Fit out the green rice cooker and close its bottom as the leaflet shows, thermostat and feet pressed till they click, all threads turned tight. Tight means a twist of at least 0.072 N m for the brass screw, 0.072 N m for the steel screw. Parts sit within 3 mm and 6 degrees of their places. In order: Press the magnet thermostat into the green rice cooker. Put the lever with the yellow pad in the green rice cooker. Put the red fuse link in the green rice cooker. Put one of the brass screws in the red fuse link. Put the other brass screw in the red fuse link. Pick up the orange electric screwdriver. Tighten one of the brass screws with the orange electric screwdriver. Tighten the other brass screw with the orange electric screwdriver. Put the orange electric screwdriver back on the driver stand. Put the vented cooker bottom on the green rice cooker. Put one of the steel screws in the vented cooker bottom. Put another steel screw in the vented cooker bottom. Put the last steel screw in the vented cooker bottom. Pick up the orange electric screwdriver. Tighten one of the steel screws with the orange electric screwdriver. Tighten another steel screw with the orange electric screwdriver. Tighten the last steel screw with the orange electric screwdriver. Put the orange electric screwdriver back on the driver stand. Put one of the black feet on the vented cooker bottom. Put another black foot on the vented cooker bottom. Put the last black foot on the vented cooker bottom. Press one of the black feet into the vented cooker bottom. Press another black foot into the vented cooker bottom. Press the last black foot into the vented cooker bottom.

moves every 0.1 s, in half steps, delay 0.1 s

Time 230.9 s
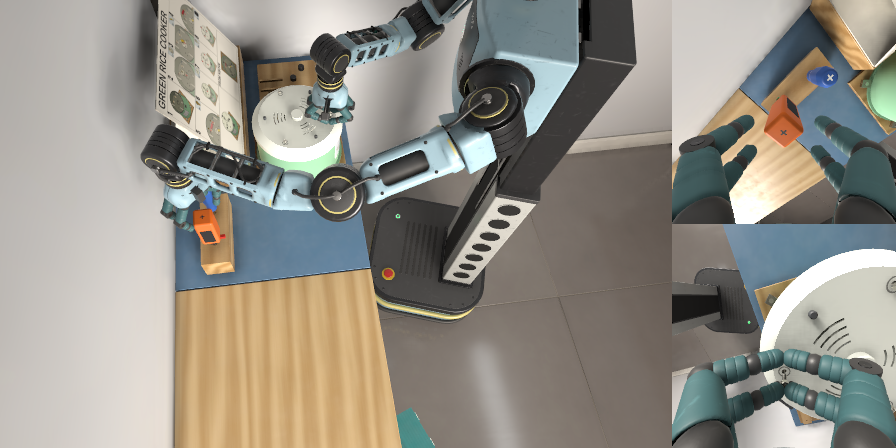C565 R502755442500600500401500513000t519493608i519507608m481508609r481492609e558723489 L431736368500600500561500579062t519539631i519461631m481461631r481539631e506685351

hold
hold
R502500501
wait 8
R506498502
hold
R508500503
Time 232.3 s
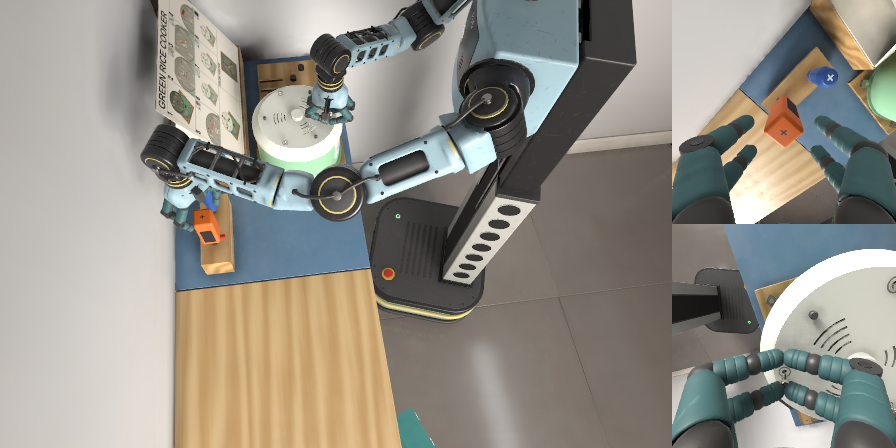C565 R502755442500600500401500513000t519493608i519507608m481508609r481492609e558723489 L431736368500600500561500579062t519539631i519461631m481461631r481539631e506685351

R506500502
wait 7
R504498501
hold
hold
hold
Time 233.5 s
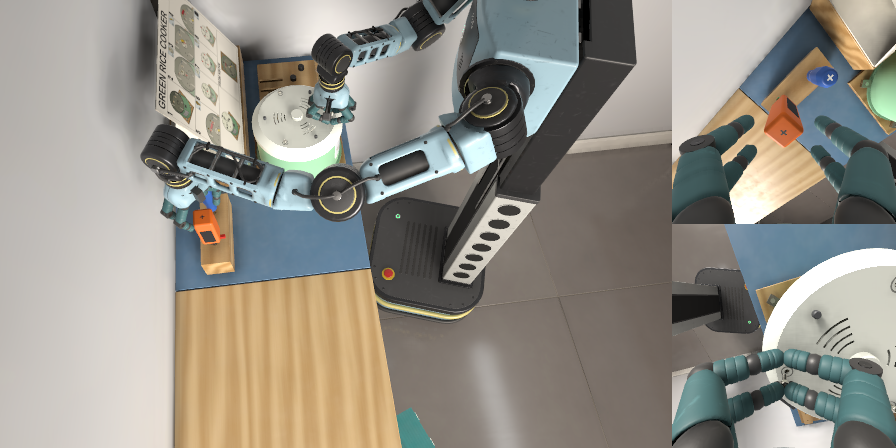C565 R503755442500600500401500513000t519493608i519507608m481508609r481492609e559723489 L431736368500600500561500579062t519539631i519461631m481461631r481539631e506685351

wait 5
R506500502
R507500500
hold
hold
R503500502
